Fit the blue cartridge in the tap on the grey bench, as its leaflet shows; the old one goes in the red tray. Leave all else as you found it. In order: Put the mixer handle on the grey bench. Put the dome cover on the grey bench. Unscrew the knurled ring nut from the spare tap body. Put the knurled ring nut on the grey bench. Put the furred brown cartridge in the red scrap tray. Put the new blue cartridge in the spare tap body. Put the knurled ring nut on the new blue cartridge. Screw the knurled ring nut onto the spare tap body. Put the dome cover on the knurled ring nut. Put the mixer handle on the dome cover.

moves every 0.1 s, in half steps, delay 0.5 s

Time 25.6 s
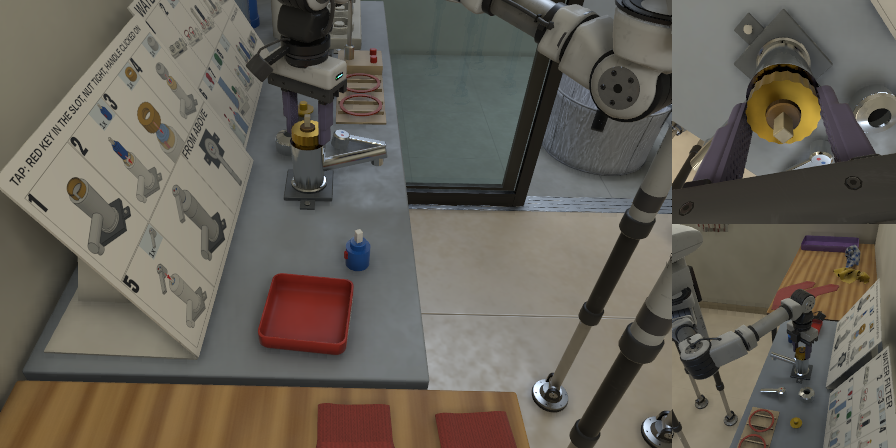C541 R489619437500600501411500545050e552575502

R502498494498386500500
R502498494500386500500
R504498494500386500500
R504498494500392498500e500492498
R504498496500430498500e504478498
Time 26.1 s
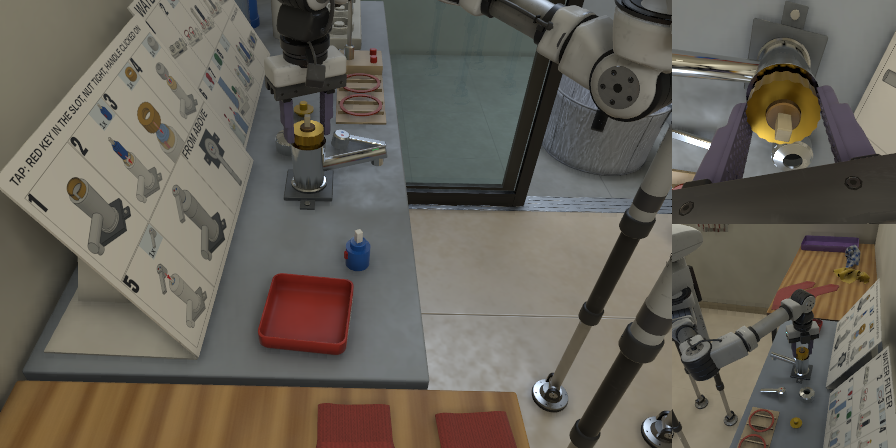C541 R489619437500600501410500457050e552576502

hold
hold
hold
R504498496500500498510
hold
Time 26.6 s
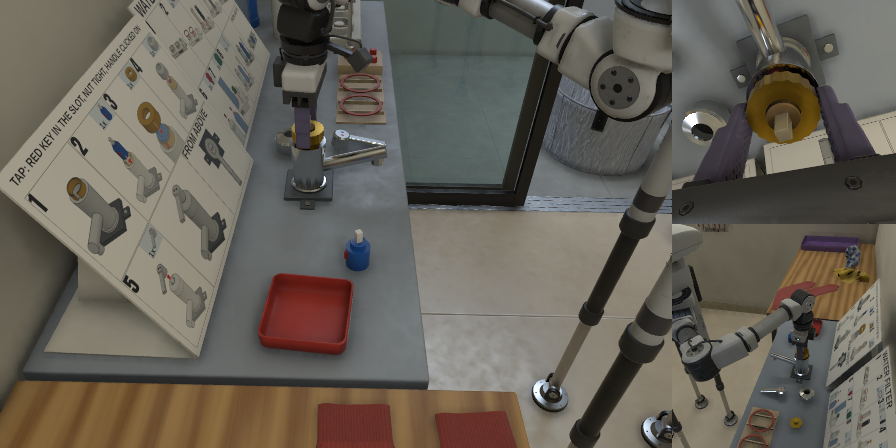C541 R489619437499600500496500400050e552576502

hold
R502500498500500500500
R500502500500524500500
R500502500500564500500
R500500500500596500500
R500500500500608500500
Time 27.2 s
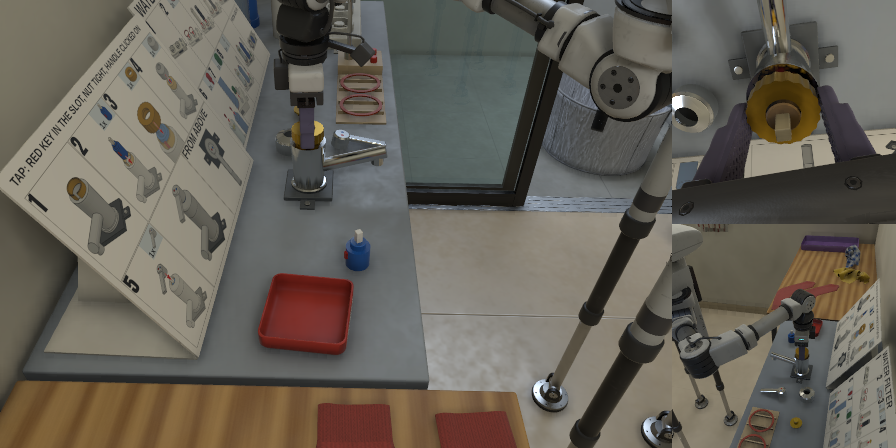C541 R489619437500600500509500400057e552574502

R500498500500610500500
R502500500500610498500
R500500500500610500500
R500500500500608500500
R500500502500608500500e510466494
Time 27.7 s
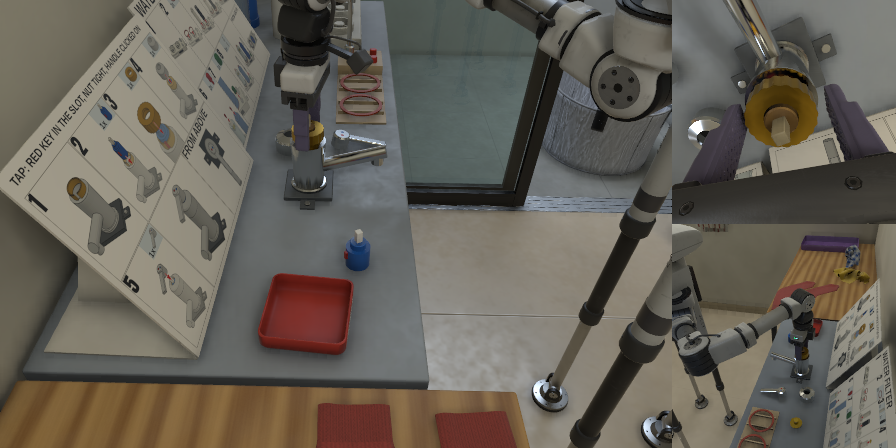C541 R489619436500600500471500404060e552572502

R500500500500610500500
R500500500500610500500e502496500
R500498500500608500500
R500500500500608500500e500504502
R500498500500610500500e500506502
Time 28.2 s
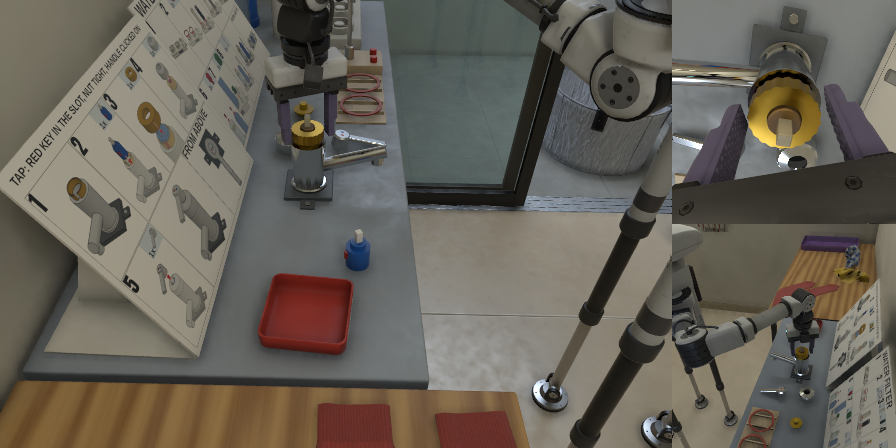C541 R489619436500600501405500470060e554565501

R500502498500610500500
R500502502500610500500e502496500
R500498500500608500500e500504502
R500500500500608500500
R500500500500610500500e498504500
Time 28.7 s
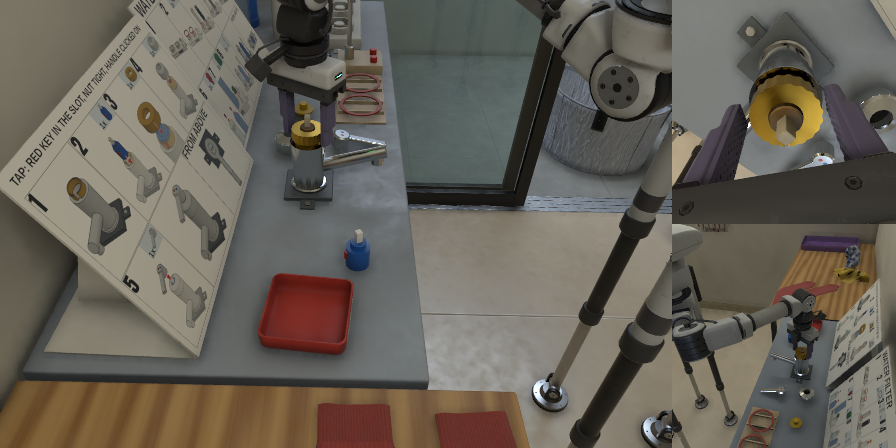C541 R489619437500600500416500554060e555561500

R500500500502610500500e498506502
R500500500500608500500
R500500500500608498500e500498498
R500498500500610500500e500502500
R500502500500610500500e500498498
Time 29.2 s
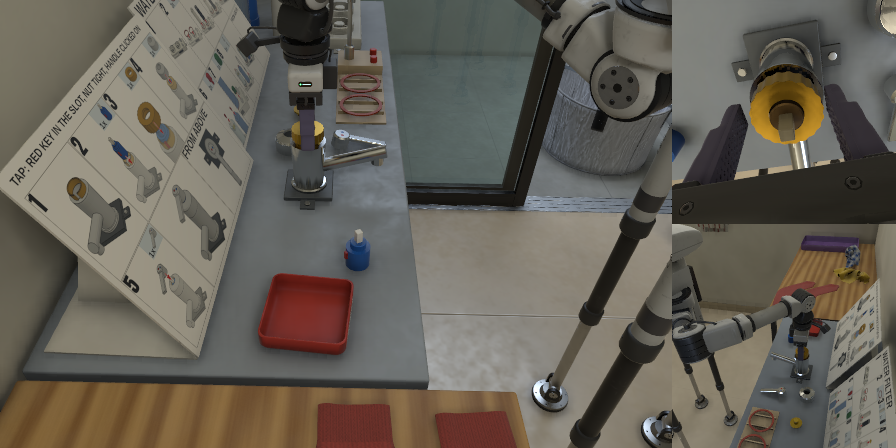C541 R489619436500600500507500600060e555562500

R500500500500586500500e500498500
R500500500500544500500
hold
hold
R500500498500500500477
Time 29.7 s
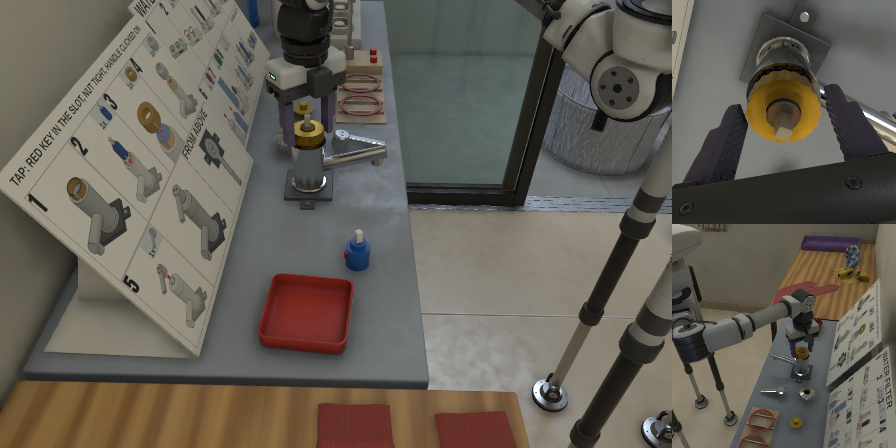C541 R489619436500600500586500551060e555562500

hold
R500500500
hold
hold
hold
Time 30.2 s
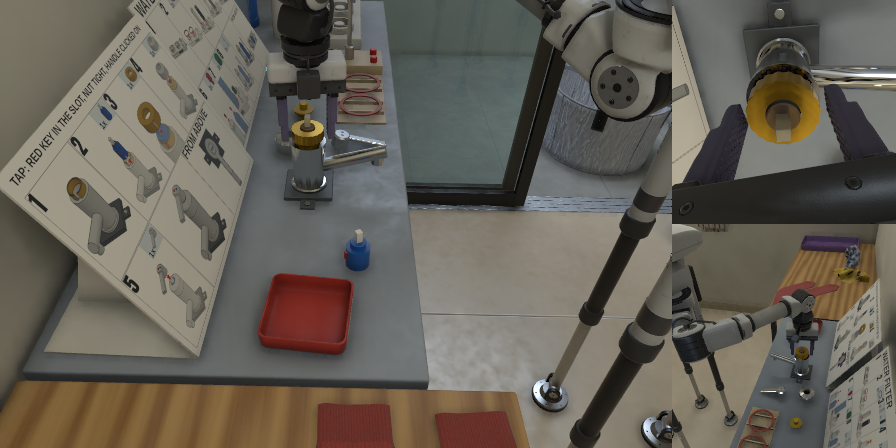C541 R489619436500600500599500514060e555562500

R500500500500476500500
R500498500500432500500
R500498500500400500500
R500498502500388500500
R498498500500386500500
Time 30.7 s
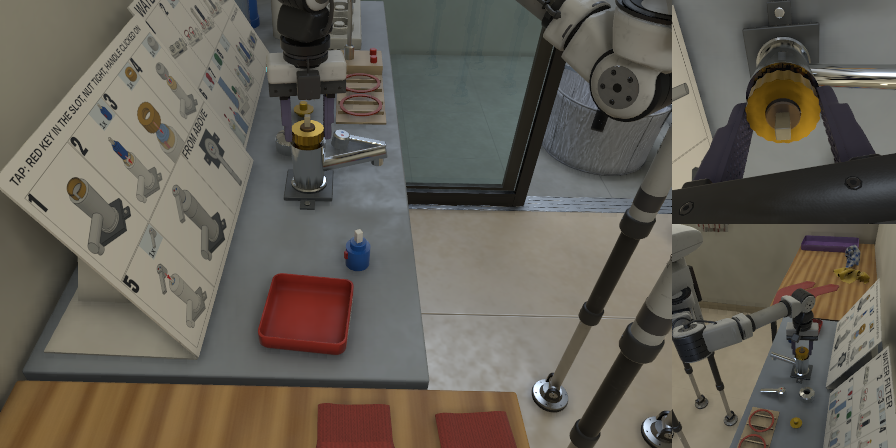C541 R489619436500600500599500514050e555562500

R498498500500386500500
R498498500500388502500e492532504
R498498500498388502500
R496498498498386500500
R496498498498386500500
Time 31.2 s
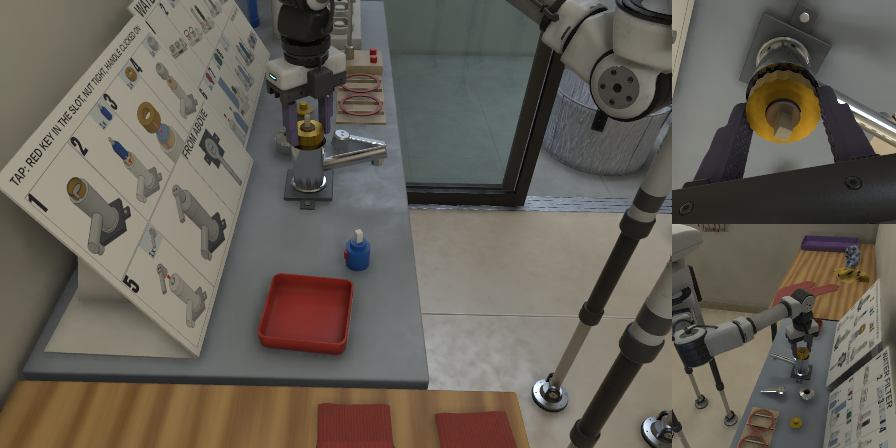C541 R489619436500600500574500567050e554566501

R498498496498386502500
R498498496498386502500e500500500
R498498496498386502500e504488500
R498498496498386502500
R498498494498386500500
